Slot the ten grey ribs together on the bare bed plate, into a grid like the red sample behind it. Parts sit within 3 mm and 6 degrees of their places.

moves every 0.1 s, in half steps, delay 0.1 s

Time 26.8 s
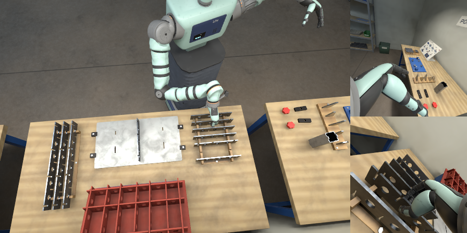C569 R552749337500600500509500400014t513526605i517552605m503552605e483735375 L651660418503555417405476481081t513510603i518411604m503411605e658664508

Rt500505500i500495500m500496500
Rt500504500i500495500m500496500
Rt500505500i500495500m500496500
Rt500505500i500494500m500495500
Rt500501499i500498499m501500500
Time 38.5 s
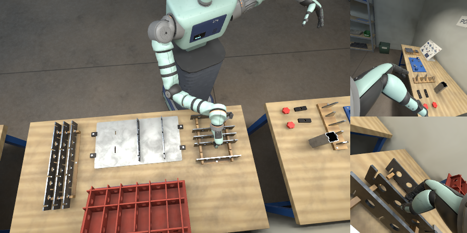C569 R555749307500600500509500400003t513530605i518545606m503546606e498732374 L651660418503555417405476481081t513510603i518411604m503411605e658664508

Rt501514495i499491496m500496498
Rt501513495
Rt501513495i499489496m500496498
R498494502
R498488502
R498474500
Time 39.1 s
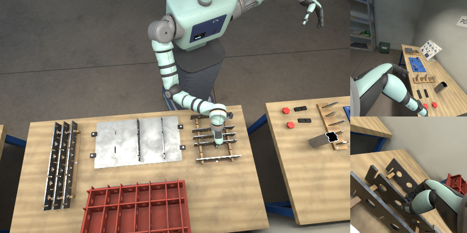C569 R555749307500600500509500400000t513532604i517545606m504546605e498732374 L651660418503555417405476481081t513510603i518411604m503411605e658664508

R496456501
R490430503500502500500e512478482
R480406503500504500500e509470475
R454410502500512500500e510480485
R428428503500522500500e508498499
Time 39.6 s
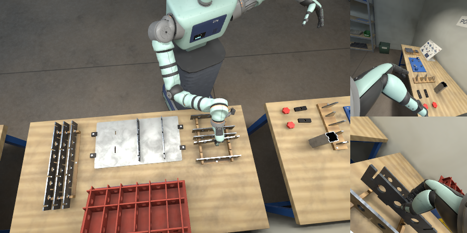C569 R553735307500600500508500400000t512532604i517544606m504546605e500728371 L652660418503555417405476481081t513510603i518411604m503411605e658664508

R407456502500530500500e499510508
R395480501500532502500e488518516
R392490504500534502500e484520516
R390494504502536502500
R392496504502536502500
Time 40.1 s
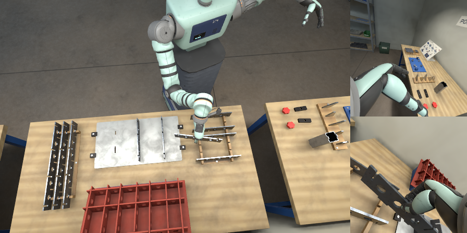C569 R529726308501600499481500402001t512532604i517544606m504546605e498732374 L651660418503555417405476481081t513510603i518411604m503411605e658664508

R392496504500536502500
R392496504500538502500
R391496502500538502500t503513495i500490496
R391496502500538502500
R392496504500538502500
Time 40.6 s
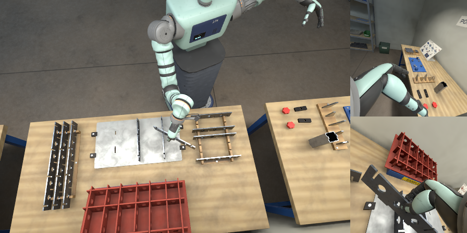C569 R496726308501600500446501416000t513532604i517544606m504546605e494735376 L651660418503555417405476481081t513510603i518411604m503411605e658664508

R392494504500536502500
R392494504500536502500e485496492
R392494504500538502500e487494492
R394494504500538502500
R392494504500536502500
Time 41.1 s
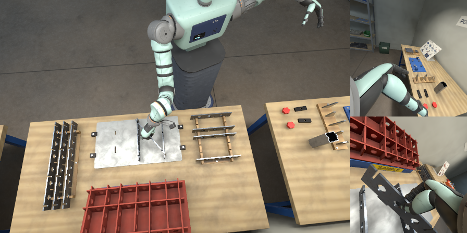C569 R467726309501600500420501440001t513532604i518544606m504546605e489735375 L651660418503555417405476481081t513510603i518411604m503411605e658664508

R392494506500536502500
R392494506498536502500
R392494504498536502500e438484488
R394498504500534502500
R398506505500532502500
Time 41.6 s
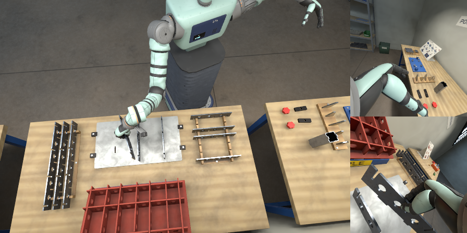C569 R437726309501600500405501470000t513532604i518544606m504546605e476731371 L651660418503555417405476481081t513510603i518411604m503411605e658664508

R410524504498528502500
R424542504498522502500
R446556505498514502500e451512528
R466562502498506502500
R482552502
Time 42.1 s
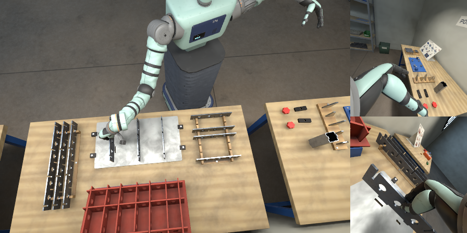C569 R417739309500600501401500490000t513532604i518544606m504546605e461730373 L651660418503555417405476481081t513510603i518411604m503411605e658664508

R492536503498502500500
R499516504
R501500504
hold
hold
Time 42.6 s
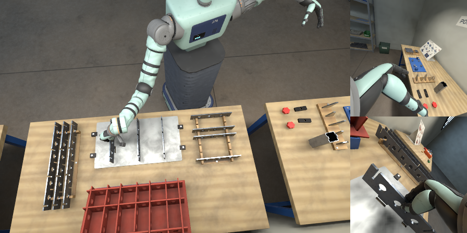C569 R416746309500600500400500491000t513532604i518544606m504546605e458732378 L651660418503555417405476481081t513510603i518411604m503411605e658664508

R504496499
R506500497500502500500
R506500499
R502500502
R501498504
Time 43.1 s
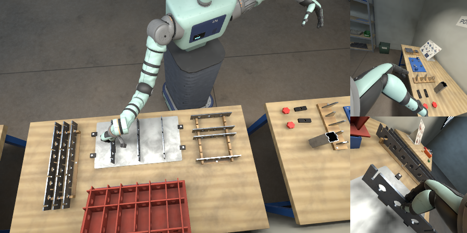C569 R416748309500600500400500492000t513532604i518544606m504545605e459732377 L651660418503555417405476481081t513510603i518411604m503411605e658664508

R501498504
hold
hold
hold
R500496502t503514495m500497499
R502498502
